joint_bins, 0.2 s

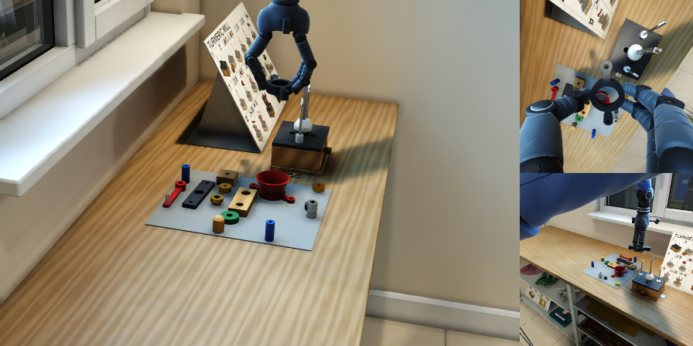R joints 114 32 -118 100 -72 17 -51, 795 -175 225, 1 0 -100, -89 -45 -1, 49, tips 0 -36 176, 15 35 178, -15 35 178. Torso joints 642. Base. Camera 261 1483 814, 29 -86 -42, -94 -35 6

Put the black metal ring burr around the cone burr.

134 140 124 136 127 128 151 56 128 128 128 128 128 128 128 128 128 127 128 128 128
